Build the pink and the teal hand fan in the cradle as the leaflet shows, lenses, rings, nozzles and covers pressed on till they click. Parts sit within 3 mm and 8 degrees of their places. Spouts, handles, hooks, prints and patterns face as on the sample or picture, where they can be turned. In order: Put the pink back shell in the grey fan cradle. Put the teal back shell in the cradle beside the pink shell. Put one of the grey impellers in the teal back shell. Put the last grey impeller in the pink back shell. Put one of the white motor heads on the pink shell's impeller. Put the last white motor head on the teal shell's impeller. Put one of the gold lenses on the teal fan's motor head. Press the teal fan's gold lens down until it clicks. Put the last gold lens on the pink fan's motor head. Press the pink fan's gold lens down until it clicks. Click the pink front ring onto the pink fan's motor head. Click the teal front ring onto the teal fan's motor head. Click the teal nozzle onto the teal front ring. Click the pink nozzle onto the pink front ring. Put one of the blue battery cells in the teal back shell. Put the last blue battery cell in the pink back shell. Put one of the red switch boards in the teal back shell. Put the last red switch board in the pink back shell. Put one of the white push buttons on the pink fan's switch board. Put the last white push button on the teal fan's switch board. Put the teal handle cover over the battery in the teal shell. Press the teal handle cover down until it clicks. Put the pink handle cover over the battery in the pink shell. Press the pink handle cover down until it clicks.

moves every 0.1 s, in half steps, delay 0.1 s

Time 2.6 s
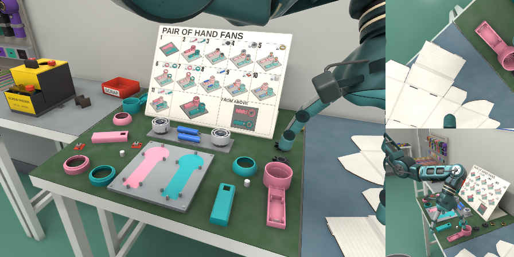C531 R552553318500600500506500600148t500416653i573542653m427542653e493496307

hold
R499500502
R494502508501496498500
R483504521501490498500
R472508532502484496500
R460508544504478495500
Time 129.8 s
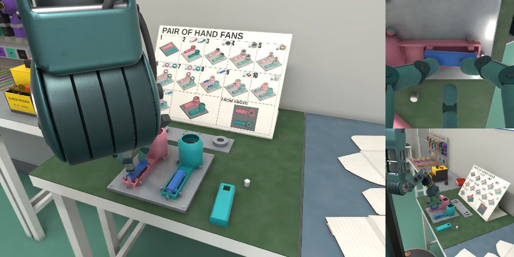C531 R465592370500600500422500438030t500477652i520512652m480512652e480523300

R501524498
R501522498
Rt500500501i500500501m502499500
Rt500504499i495497499m507496497
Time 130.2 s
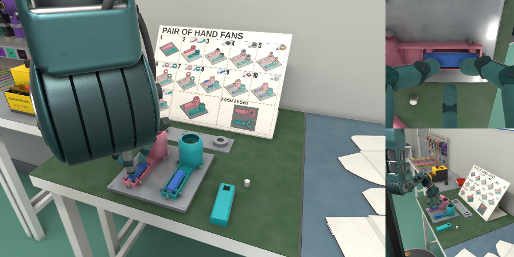C531 R465593370501600501422501438029t500478651i519511651m480512652e480523301

R501522498t500508497i490494496m512493494
Rt500509497i489493496m512493494
R498510495t500505499i494497498m506496497
R498494495t500496503i504502502m496502502
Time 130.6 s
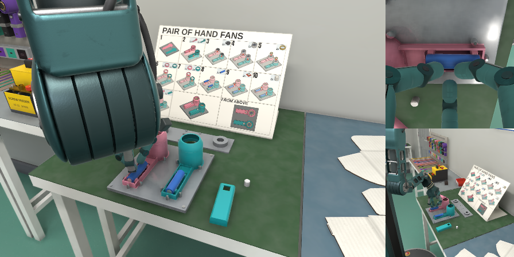C531 R466594370501600501422502438010t500485648i511507648m490506648e480523301

R499490497t500489505i511506505m488507505
Rt500489504i512507505m487507506
R501498498t500493502m491505503
hold
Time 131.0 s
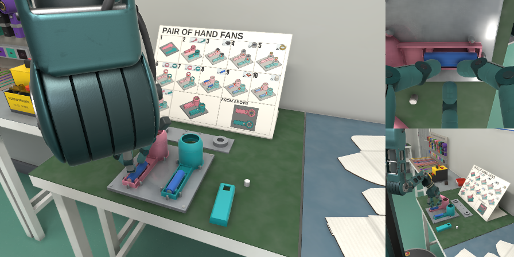C531 R465593369500600500422500438026t500478652i518510651m482510651e480523300

Rt500502500i499500500m501500500
R497488503t500502499i498499499m502499499
R493472506498500499500t500506498i493496497m507496498
R480460528495496496500t500503500i498499500m502499500
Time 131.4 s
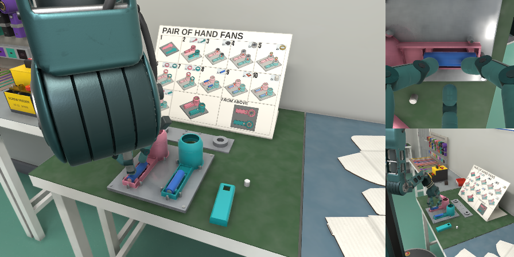C531 R465592369500600500422500438031t500477652i521512652m480512652e480523300

R463456558491492490500t500501500i498499500m501499500
R466472588482492491500t500498501i503501501m498501501
R481498605474494494500t500501500i499500500m501500500
R501524604473498498500t500504498i495497498m505497498
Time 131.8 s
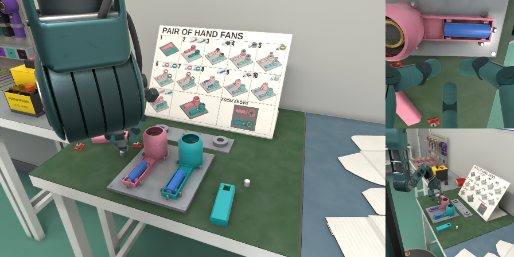C531 R460584378505600495424500435025t500479652i518510652m482510652e473524315

R515542590476500501500t500500501i501501501m499500501
R515542563482502501500t500501500i499500500m501500500
R506532533491502501500t500498501i502501501m497501501
R500518511497500501500
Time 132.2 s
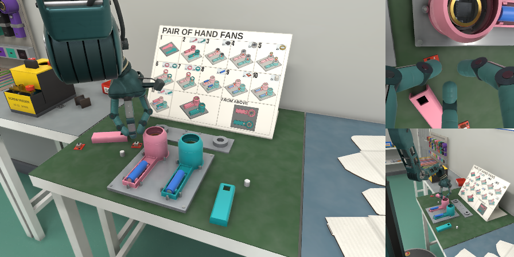C531 R460590399506597475425488435022t500480652i517510651m484509651e464520342

Rm499501501
R500502500
hold
hold
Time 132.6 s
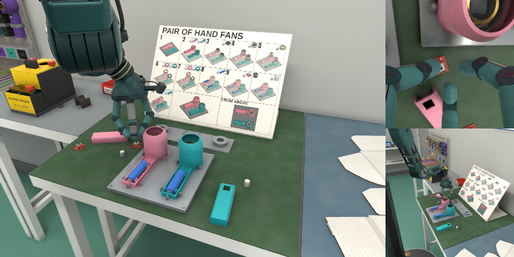C531 R461593401505596472425486435025t500479652i517510652m482510653e463519345

R501504498500498500500
R501510498500496500500
R500516500500496500500
R500522500
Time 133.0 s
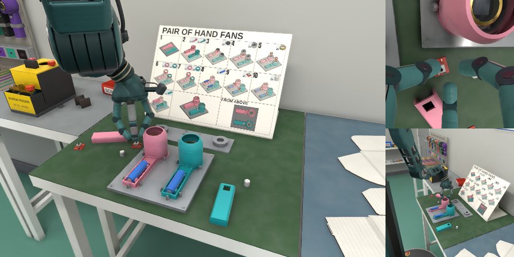C531 R461594401506596472426486434025t500479652i517510652m482510653e464519345

R500522500
R500518500
R500510500
hold
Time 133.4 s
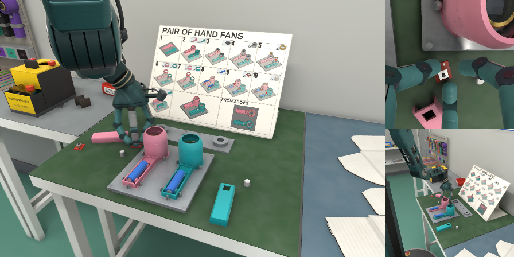C531 R461599401506596473426486434025t500479652i517510652m482510653e463518346

R500500500
hold
Rm501499500
R500502500t500504501i497498501m505497500
R500504500
Rt500505500i496498500m505497500
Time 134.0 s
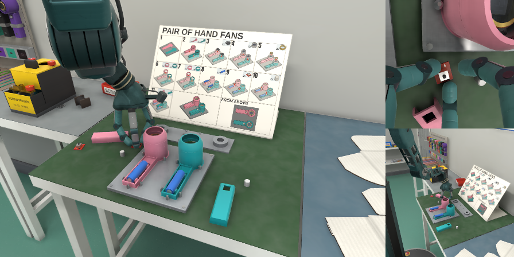C531 R461599401506596473426486434023t500480652i517510652m483510653e463518346

Rt500501499i495497499m501499499
Rt500504498i497498498m505497497
Rt500508496i494496496m509495495
Rt500511495i491495494m513492493
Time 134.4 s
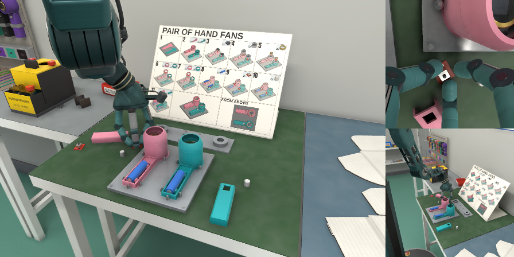C531 R461599401506596473426486434017t500481653i513507652m485509653e463518346

Ri493496496
hold
hold
R499486497
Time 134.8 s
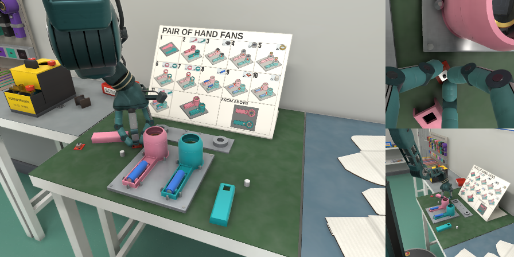C531 R461600401506596473426486434011t500482653i505503647m485509653e463518346

R495470491
R481466466501500498500t500508497i503502502m510494495
R466470441t500506498i506503504m507496497
R455484419t500507497i504503502m508495496
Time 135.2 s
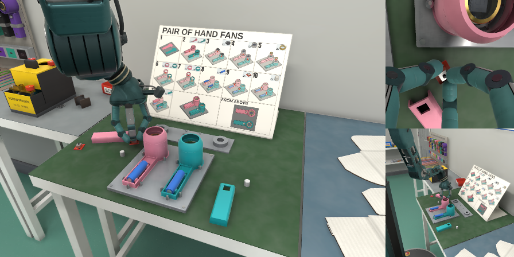C531 R459595398507596473426486434011t500482653i504503647m485509653e463520341

R452500411t500508497i501501501m509495496
R465512434t500509496i498499499m510494495
R481520466t500510496i497498498m512493494
R494522489t500509496i499499499m511494494
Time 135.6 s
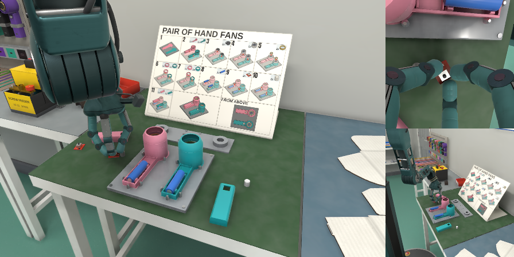C531 R451593382507596474426487433014t500482653i508505649m485509653e465523329

R499522497498500504500t500506498i503502502m507496497
R499518502
R500514500
R500508500
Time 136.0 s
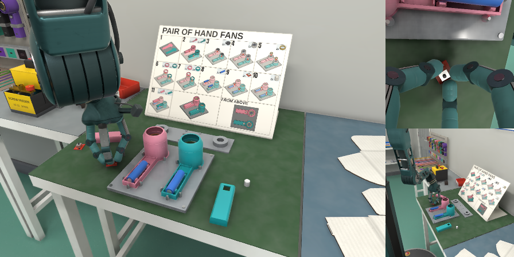C531 R449598380506596473427486434014t500482653i509505650m485509653e465523329

R500504500
hold
hold
hold
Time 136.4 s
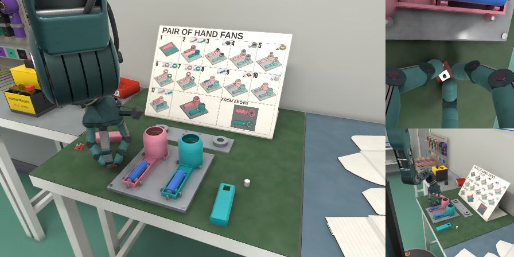C531 R449599380506596473426486434015t500482653i510506651m484509653e465523329

Rt500503498i503502500m504498497
Rt500498498i507504501m499501498
Rt500495499i510506502m495503499
R500498500t500494500
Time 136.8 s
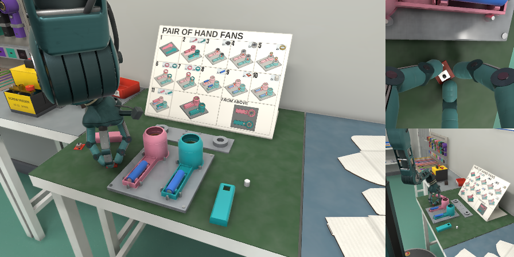C531 R449599380506596473427486434019t500481652i514508651m484509652e465523329

hold
Rt500498500
hold
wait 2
R500486500t500497500i503502500m497502500
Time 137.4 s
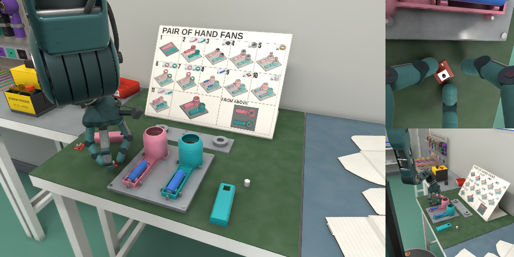C531 R449599380506596473427486434031t500476652i520512652m480512652e465523329

R500472500
R500466500
R501468498
R501482498
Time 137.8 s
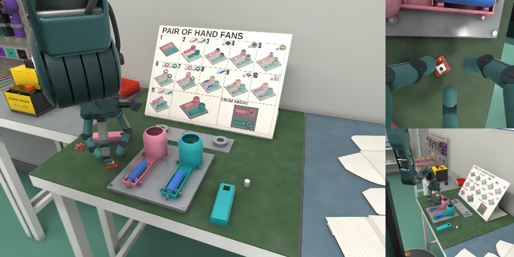C531 R449593380506596473427486434037t500473652i523513652m477513652e465523328

R500494500
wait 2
Ri501500500
Rt500492503i508504503m493504503
Rt500473506i523514505m477513505
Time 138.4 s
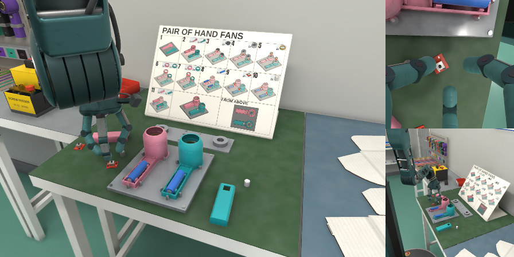C531 R449592380506596473427486434037t500473652i523513652m477514652e466523327

Rt500458503i539523502m461523502
Rt500452497i541524497m459524497
Ri530517495m470517495
Rt500483496
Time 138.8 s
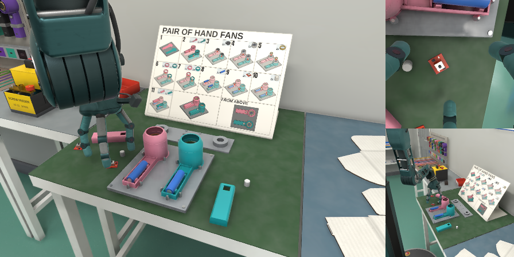C531 R449592380506596473427486434118t500432657i558533657m442533657e466523327

hold
hold
hold
R497500503501496498500t500506500i498499500m502499500
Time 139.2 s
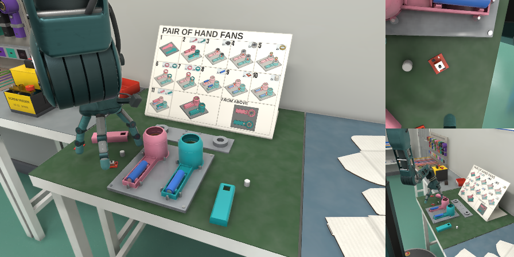C531 R449592380506596473427486434148t500415653i573542653m427542653e466523327

R491500507501490498500t500512500i493496500m507496500
R484498513502478501500t500512500i490494500m510494500
R479496519504468502500t500509499i491495499m509495499
R473496524504460500500t500506499i491495499m509495499
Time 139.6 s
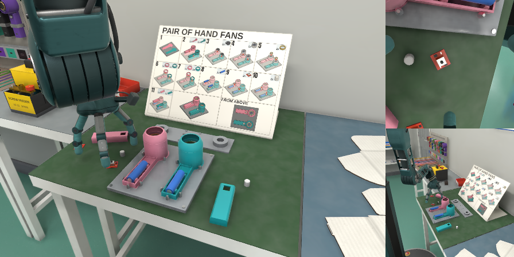C531 R447592381508596474433486427135t500426653i566538653m434538653e465523328

R467496528504454500500t500505500i491495500m509495500
R464496530503450499500t500505500i490494500m510494500
R464496530503448497500t500506500i489494500m511494500
R464498529502450494500t500507500i490494500m510494500
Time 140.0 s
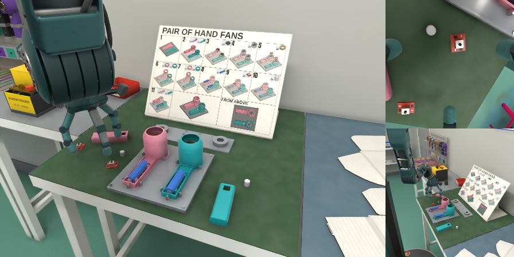C531 R440591387517597481461489409113t500433653i555532653m445532653e462523330

R464498529500450494500t500508500i490494500m510494500
R464500529500450496500t500508500i490494500m510494500
R465504527498450495500t500508500i490494496m510494496
R466508525497452492500t500508500i490494491m510494491
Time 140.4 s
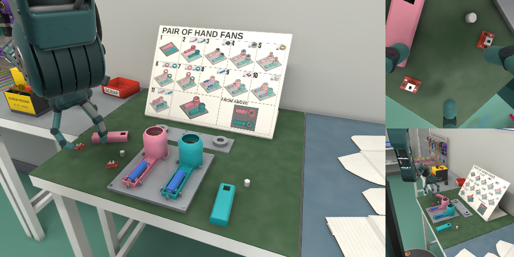C531 R433590394527596490499490400088t500442653i543525653m457525653e459522332

R466512525495452491500t500508500i490494486m510494486
R473516519492458493500t500511496i490494488m510494488
R479516515492466494500t500512492i492495492m508495492
R485516509495478496500t500511489i497498497m503498497
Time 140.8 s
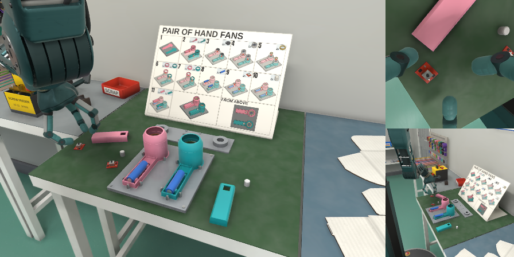C531 R426593400535593497533485407060t500453652i529517640m471517640e454520337

R491516505498490499500t500512488i497498499m503498499
R497510501500496500500t500510494
Rt500502502i495497498m505497498
Rt500497502i499500500m501500500
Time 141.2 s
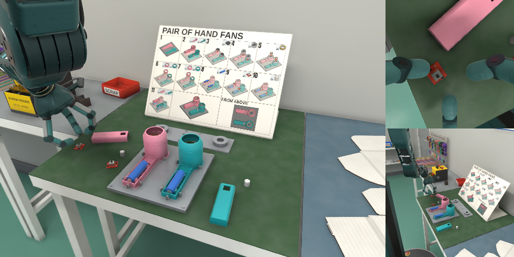C531 R424596401538593499542481411044t500467639i525514636m475514637e451518339

Rt500500496
Rt500504495i500500501m500500501
R500508500500502500500t500510496i496498500m504498500
R500518500499504502500t500510499
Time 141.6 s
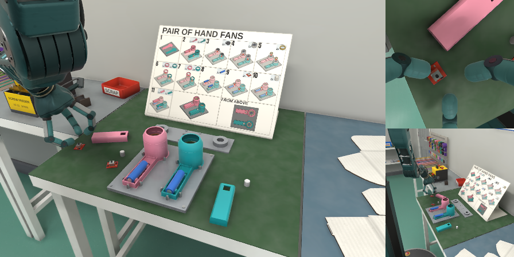C531 R424596401538593499542482411040t500469637i523513636m477513636e451518339

R500522500t500505500i496498500m504498500
R500522500500502500500t500503500i497498500m503498500
R500518500t500498500i499500500m501500500
R499514502t500501498i496498498m504498498
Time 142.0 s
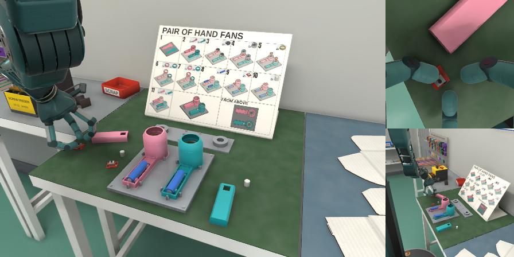C531 R424601401537593498540481410027t500478637i519511636m481511636e450517341

R500508500t500502500i499500500m501500500
Rt500502499i498499499m502499499
Rt500500501i501501501m499501501
Rt500500501
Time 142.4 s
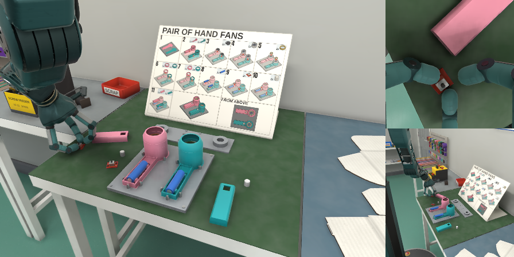C531 R424602401537593498540482410023t500479636i517510635m483510636e449517342

Rt500501501i500500501m500500501
R500502500t500505500i496498500m504498500
R500504500t500505500i496498500m504498500
Rt500505500i496498500m504498500
Rt500504500i496498500m504498500
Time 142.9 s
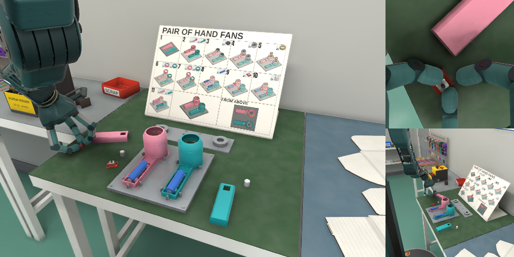C531 R424603401537593498540482410017t500483636i514508636m486508636e449517342

Rt500500499i499499499m501499499
Rt500502498i497498497m504498497
hold
R503492499500502500500t500503498i497498498
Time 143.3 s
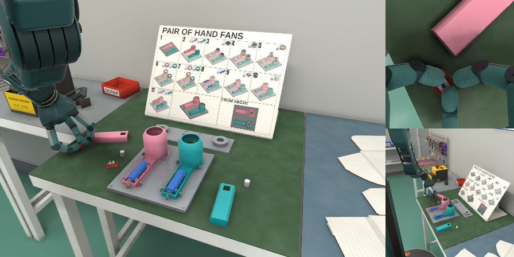C531 R424603401537593498540482410013t500484636i511507635m487508636e449517342

R509480495500506500500m504498498
R531468476505524504500i499499500
R560462453510544508500
R582462436513558510500
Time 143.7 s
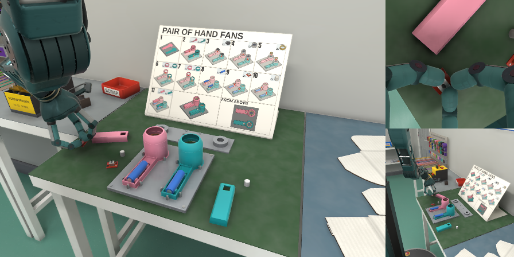C531 R428598398535594495529485405011t500485636i509505633m487508636e453519338

R592462428513566510500
R598464425511572511500
R597466427510574508500
R600470431508574507500
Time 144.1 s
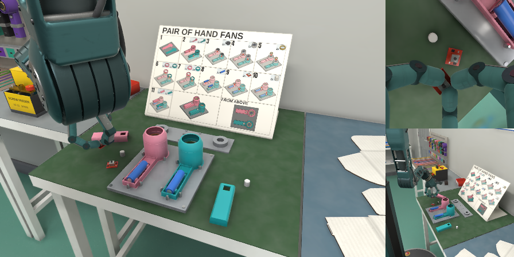C531 R445591384524597491487494401011t500485636i509505634m487508636e469524320

R600476435506572507500
R604484441502574505500
R606492448498574504500
R605502461494574504500
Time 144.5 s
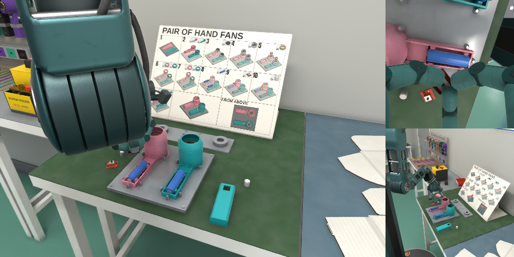C531 R470585368509598485432495427011t500485636i509505634m487508636e478524305

R604512473490572504500
R588524497481566505500
R569536522474558506500
R544536529477540504500
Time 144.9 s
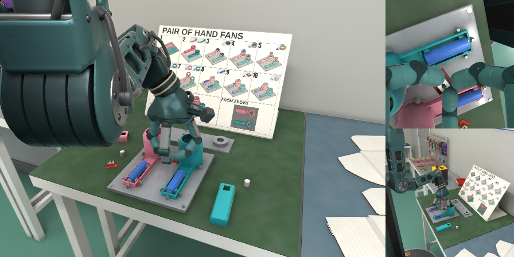C531 R489588364493596473405485472011t500485636i509505634m487508636e472524306

R522530524484520502500
R508518512491508501500
hold
hold
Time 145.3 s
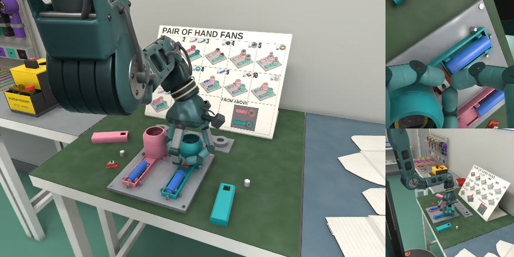C531 R494594368486593465403480488011t500485636i509505634m487508636e474524322

hold
R500508500501500498500
R499514502501502498500t500503499m504497497
R500514500
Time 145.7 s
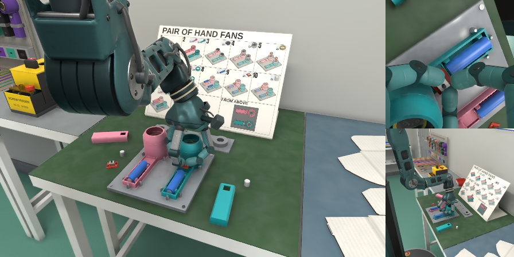C531 R494595368487593465402482488011t500485636i509505634m487508636e474524322

R500512500501500498500
R500510500
R499508502
R499506502
